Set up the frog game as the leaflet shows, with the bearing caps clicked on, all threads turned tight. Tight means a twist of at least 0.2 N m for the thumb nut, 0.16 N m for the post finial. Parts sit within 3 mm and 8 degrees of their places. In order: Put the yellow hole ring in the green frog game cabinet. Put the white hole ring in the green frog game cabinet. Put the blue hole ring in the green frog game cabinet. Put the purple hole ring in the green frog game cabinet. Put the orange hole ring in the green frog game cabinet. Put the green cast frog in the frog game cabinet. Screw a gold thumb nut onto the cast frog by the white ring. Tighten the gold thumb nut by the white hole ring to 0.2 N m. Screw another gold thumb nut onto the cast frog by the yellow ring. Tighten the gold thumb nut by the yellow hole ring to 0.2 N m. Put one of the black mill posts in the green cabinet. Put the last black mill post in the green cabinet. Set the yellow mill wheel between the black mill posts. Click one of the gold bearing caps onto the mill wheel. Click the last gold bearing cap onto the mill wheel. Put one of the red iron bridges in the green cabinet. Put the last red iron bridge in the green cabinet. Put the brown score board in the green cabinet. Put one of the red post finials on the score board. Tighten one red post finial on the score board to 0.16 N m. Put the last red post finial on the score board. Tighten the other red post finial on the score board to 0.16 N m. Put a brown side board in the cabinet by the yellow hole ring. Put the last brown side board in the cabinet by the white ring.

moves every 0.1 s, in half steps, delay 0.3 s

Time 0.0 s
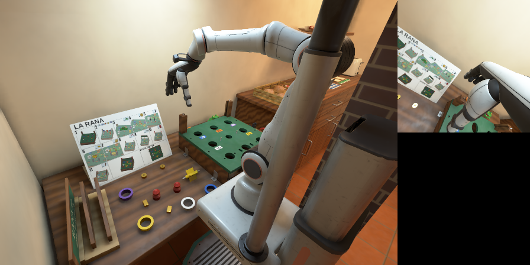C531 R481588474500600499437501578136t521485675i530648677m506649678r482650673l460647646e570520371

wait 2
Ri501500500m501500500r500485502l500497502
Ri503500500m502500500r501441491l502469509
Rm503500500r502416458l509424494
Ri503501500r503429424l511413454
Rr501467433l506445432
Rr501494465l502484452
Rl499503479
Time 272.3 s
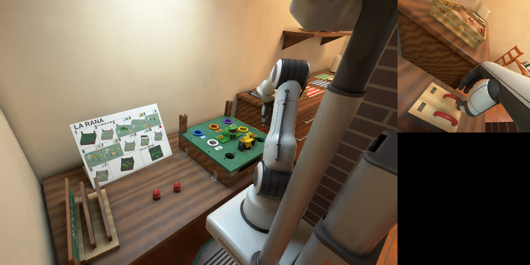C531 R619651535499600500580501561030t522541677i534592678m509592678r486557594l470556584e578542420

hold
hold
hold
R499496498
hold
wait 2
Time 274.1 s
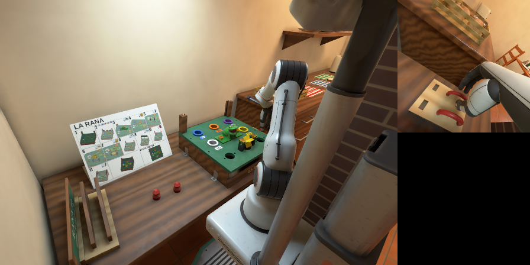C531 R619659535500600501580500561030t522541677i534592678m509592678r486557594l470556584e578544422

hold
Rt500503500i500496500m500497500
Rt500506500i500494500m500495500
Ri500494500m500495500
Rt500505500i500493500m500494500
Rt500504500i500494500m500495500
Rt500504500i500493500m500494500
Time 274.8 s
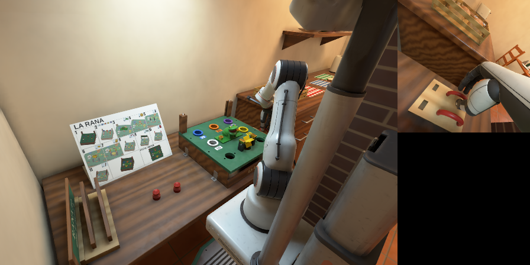C531 R619659535500600501580500561020t522545677i534587678m509588678r486557594l470556584e578544422

Rt500505500i500493500m500494500
Rt500505500i500498500m500494500
Rt500502499i499497499m500499499
Rt500510496i498494497m499496497r500500498l500500499
Rt501518494i498489496m499493496r500500496l501500496
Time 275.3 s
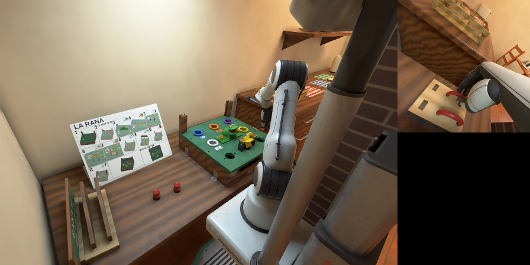C531 R619659535500600501580500561010t522549677i534579679m509581679r486557594l470556584e578544422

Rt502524491i497487495m499490495
Rt503523492r500500496l501501496
Rr500500496l501501496
Rr500500496
Rr499501496l500501497
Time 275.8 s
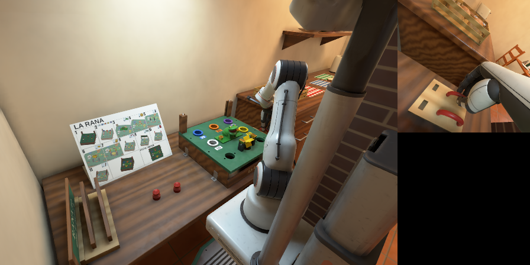C531 R619659535500600501580500561007t521551676i534578678m509580678r486557590l470556581e578544422

Rr499501496l500501497
hold
R499496498r500501496l500501497
R499492498
R499484498
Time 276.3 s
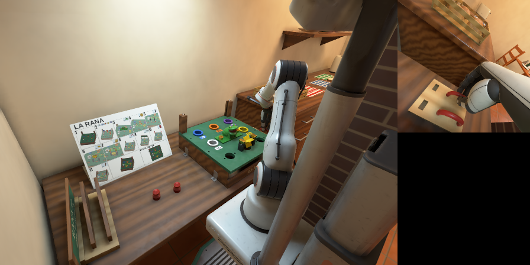C531 R619659535500600501580500561007t521551676i533579678m509580677r486558584l470558576e578544422

R499474498r500502498l500501499
R499462498
R495450494498502499500
R486438483498508499500t502522493r499502499
R478428470500514500500
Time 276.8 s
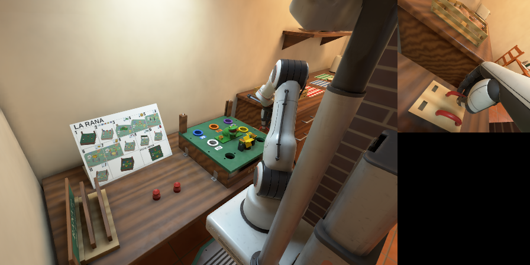C531 R619654535500600501580500560007t521551676i533579678m509580677r486560580l469559573e578542420

R467426457500520500500
R456428445500526500500
R448434436498530499500
R446438431498534501500
R444448431498534501500
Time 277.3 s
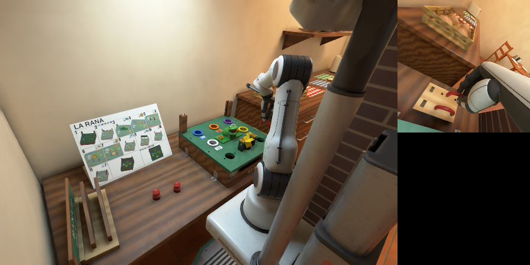C531 R613638528500600502587499550007t521551676i533579678m509580677r485561579l469560573e574538411

R444452429496534501500
R444458429496536501500
R443460428496536501500
R443462428496534501500
R443462428496536501500
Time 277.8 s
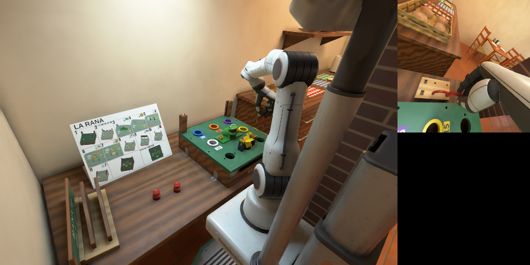C531 R598622509501600502598499520007t521551676i533579678m509580677r485561579l469560573e569533397

R443466428496536501500
R444474431498534501500
R444484431497534503500
R443492428495536503500
R443498428496536501500
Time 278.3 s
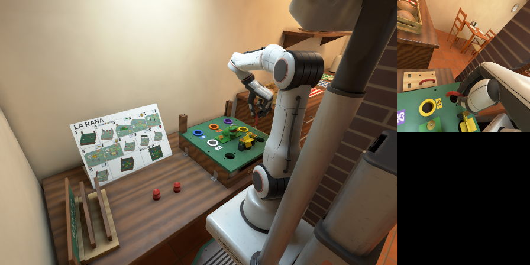C531 R582612490502600502599498486007t521551676i533579678m509580677r485561579l469560573e567531389

R444500429496536501500
R444502429496536501500
R443502428498536501500
R444502429497536503500
R446504431495536503500
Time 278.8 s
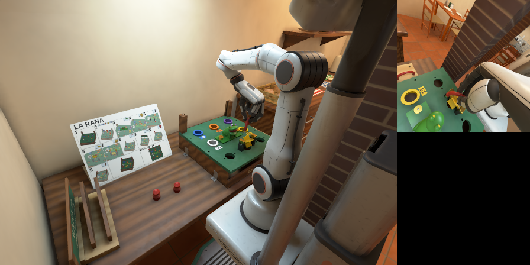C531 R566610471502600501589499454007t521551676i533579678m509580677r485561579l469560573e567531384

R449518434496534501500
R455536442498530501500
R464560453498522501500
R475574467497516503500
R487570481497510503500
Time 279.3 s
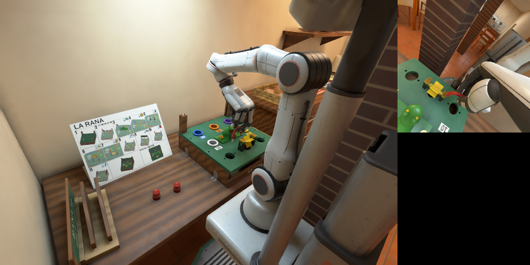C531 R551613452503600501569499428007t521551676i533579678m509580677r485561579l469560573e567531381

R495554490
R497534495499502502500
R501514498
hold
hold
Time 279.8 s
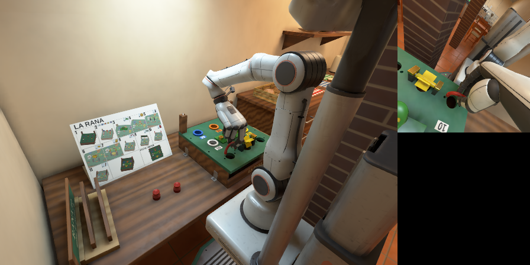C531 R546630446502600499561498421007t521551676i533579678m509580677r485561579l469560573e566531384

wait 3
R502500501
hold
R502500499
hold
hold
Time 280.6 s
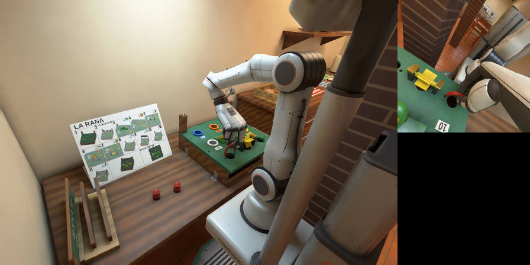C531 R546631446502600499561498421007t521551676i533579678m509580677r485561579l469560573e565531384

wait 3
R502500501501500498500
R502502501
R500504500
R501508498
R501510498
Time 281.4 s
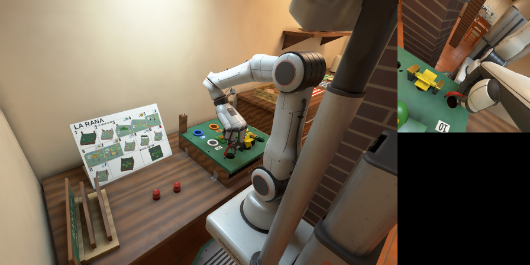C531 R547632446502600499561498421007t521551676i533579678m509580677r485561579l469560573e565531384

R502508501502500501500
R500506500
hold
hold
hold
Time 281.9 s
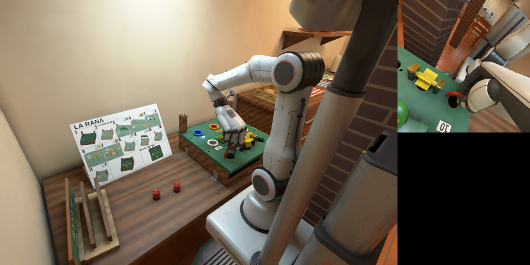C531 R547634446503600500561498421007t521551676i533579678m509580677r485561579l469560573e565531385

hold
R498502499
hold
R499504498
R499502496
R499502496
R501504496
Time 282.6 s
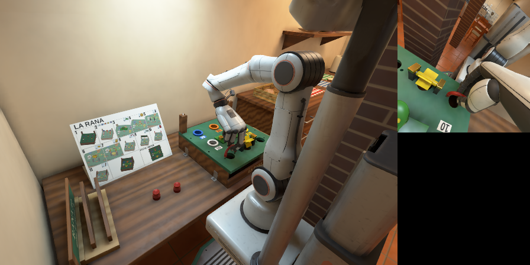C531 R547634446503600500561498421007t521551676i533578678m509580677r485561579l469560573e565531385

hold
R502502499t503522492m499492497
R502502501
R499502502
R499502504
